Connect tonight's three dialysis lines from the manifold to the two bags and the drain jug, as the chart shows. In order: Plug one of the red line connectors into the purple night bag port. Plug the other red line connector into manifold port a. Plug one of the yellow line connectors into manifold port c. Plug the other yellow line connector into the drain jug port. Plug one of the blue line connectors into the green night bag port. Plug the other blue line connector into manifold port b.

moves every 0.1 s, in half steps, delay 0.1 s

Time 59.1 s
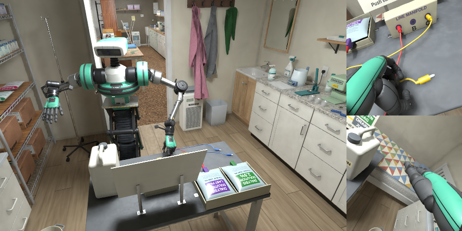C528 R327650530504599485526485405028t555604574i526641601m504653602r482645598l460620588e269638621 L485731544469594488464500593015t517474607i517432608m507456574r490460566l479461559e515645644

L459512481499498499500
L466520486
L479528490
Rl500502497 L490528496
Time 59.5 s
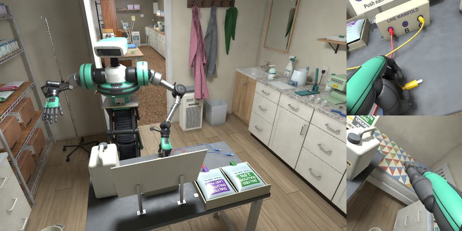C528 R327650529504599485526485405028t555604574i526641601m504653602r482645598l460621588e269638621 L477733541470595488463500593015t517474607i517432608m507456574r490460566l479461559e511653642

L497522500
L500518503
L501516501
L500510500
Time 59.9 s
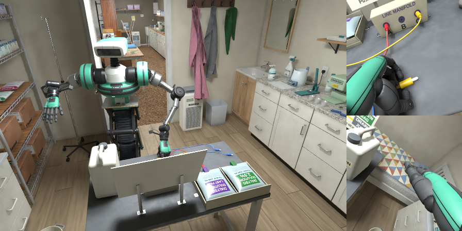C528 R327650529504599485526485405028t555604574i526641601m504653602r482645598l461620588e269638621 L476738540470595488463500593015t517474607i517432608m507456574r490460566l479461559e509656641

hold
hold
Lt500500501
hold
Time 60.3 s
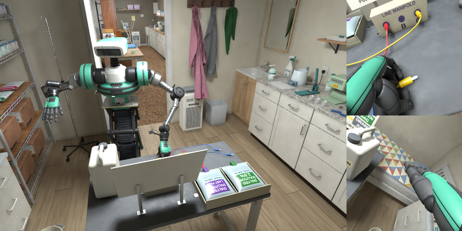C528 R327650530504599485526484405028t555604574i526641601m504653602r482645598l461620588e269638621 L476739540470595487463501593014t517474606i517432608m507456574r490460566l479461559e508657641

R504500496 Lt500498501i500502500
R521502485499500499500 Lt500495500i500505500
R536504473e492448474
R538504468e503476460 L500506500i501505500
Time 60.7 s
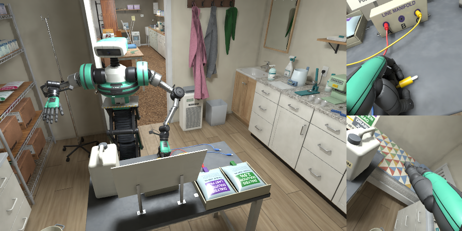C528 R328651529504599485526484405028t555604574i526641600m504653602r482645598l461620588e268635620 L476739540470595488463500593012t518473606i517434607m507456574r490460566l479461559e508657641

R540504466497502500500e522530448 L500506500t500498501i501504501
R543504466496500499500e534558444 Li501504501
R551506464496500499500 Lt499498501i500504501
R564508454496500499500 Lt499497500i500505500
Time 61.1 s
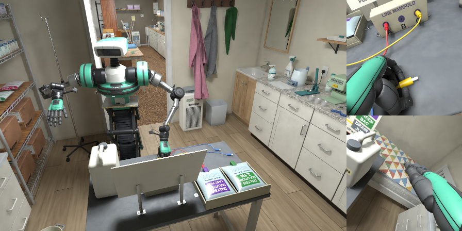C528 R337652522505599483525483405028t555604574i526641600m504653602r482645598l461621588e272638610 L476739540470595487463501593005t518469606i519440608m507456574r490460566l479461559e508657641

R575510445494500500500 Lt500498500i500502499
R578510443493500499500 Lt500493497i501507496m500500498r500500498l500500498
R578510443492500497500 L493492501503496500500t501489495i502511494m500500497r500500497
R577512444492500497500 L482466501507490501500t501488494i502512493m500500497l500500497
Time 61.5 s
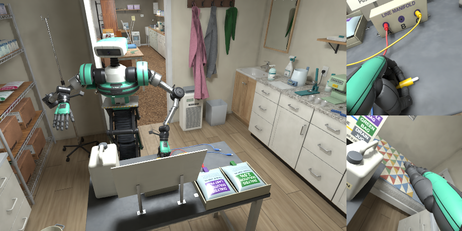C528 R351654511505598480525480405028t555604574i526641600m504653602r482645598l461621588e285648595 L476739540470595487463501593003t518467606i518442607m507456574r490460566l479461559e508657641

R575512445490500499500 L456442495514478506500t501490496i502510495m500500497r500500497e501496487
R574514444489500497500 L426434494524462510500t501491497i502509496m500500497r500500497l501499498e483518469
R574516444489500497500 L401442494528450514500t501490496i502510495m500500497r500500497l501499498e458546454
R572518445489500497500 L388452492530446519500t501489495i502512494m500500497r500500497l500499498e438560443
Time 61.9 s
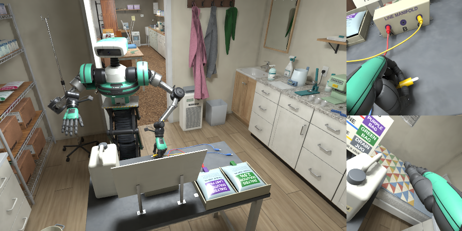C528 R368656499507597475525474407028t555604574i526641600m504653602r482645598l461621588e299652584 L467729539468594492449490585002t518466606i519442608m507456570r490460562l479460556e507658638

R572520445487500496500 L384464491528444523500t501488494i502512493m500500497l500500498e425562439
R572520445486502494500 L383472492525444526500m500500497r500499497l500500498
R572522445486502494500 L383478492522446528500t502488494m500500497l500499498
R571526447486500497500 L381484494520446531500
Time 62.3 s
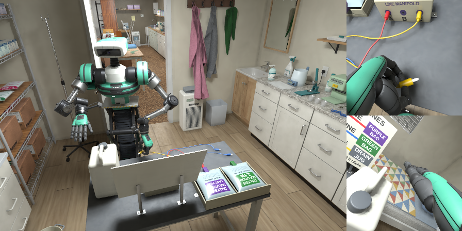C528 R384660488509594467524466409028t555604574i526641600m504653602r482645598l461621588e313654577 L443721538455589494424465554002t517466606i518442608m507456566r490460559l479460553e493670626

R568532447484500496500 L383490495515446533500m500499498r499499499l500499498
R567536448484500496500 L383496495511446534500e411536481
R561542454487500496500 L385502492504446535500e414532492
R550544462490502496500e547496490 L387510491501446535500t501492496i501509495r500499499e414530507
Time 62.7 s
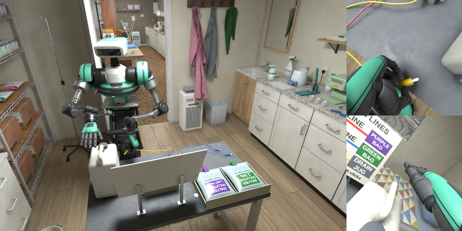C528 R400666476511590459524457413028t555604574i526641600m504653602r482645598l461621588e328655573 L417719536439577482421442518002t517466606i519442608m507455563r490458557l478458551e473680620

R534544472e534494495 L395518491498446535500t501494497i501508496e415526516
R519542482 L407526488493448532500t501492496i502509495r500499499e425520524
R507532493499500499500 L428536484491460525500t501491495i502510494
R501516499 L455542483494476517500t501490495i502511493
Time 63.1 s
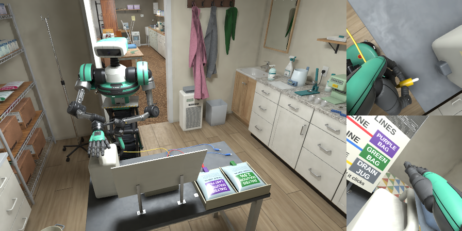C528 R408675470512588455522453414028t555604574i526641600m504653602r482645598l461621588e336654572 L395722532434561456437423490002t517466606i518442608m507455563r490457556l478458551e455685622

L480534489497488508500t502488494i503512492
L497516494i503513493
Rl500499500 Lt502489495i502511494
L501500499499500499500t501493497i499508496
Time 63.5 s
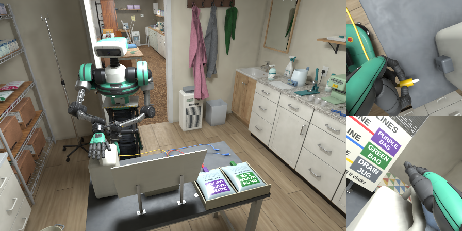C528 R409677470512588454522453415028t555604574i526641600m504653602r482645598l461621587e337655572 L388728529435554447444418485002t517466606i520443608m507455563r490457556l478458551e449686623

Lt501495498i501507497
Rl499504495
hold
Rl499504495 Lt501494497
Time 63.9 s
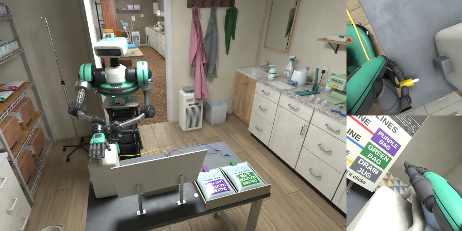C528 R408677470512588454522453415028t555604574i526641600m504653602r482645598l461619590e337655572 L388728529435554447444418485003t517466606i518442608m507455563r490457556l478458551e449686623

hold
hold
Ri501503497
hold
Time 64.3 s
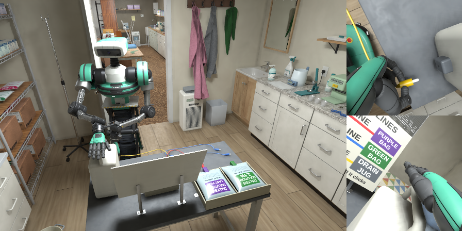C528 R408677470512588454522453415028t555604574i526641600m504653602r482645598l461620588e337655572 L388728529435554447444418486003t517466606i518442609m507455563r490457556l478458551e449686623

Ri501504495
Ri500502498
hold
hold
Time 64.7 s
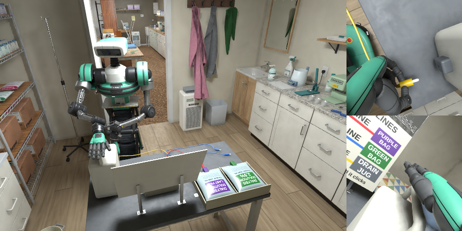C528 R408677470512588454522453415030t555604574i527645595m504653602r482645598l461620588e337655572 L388728529435554447444418486003t517466606i518442609m507455563r490457556l478458551e449686623

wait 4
Ri500501498
hold
hold
Ri500501498
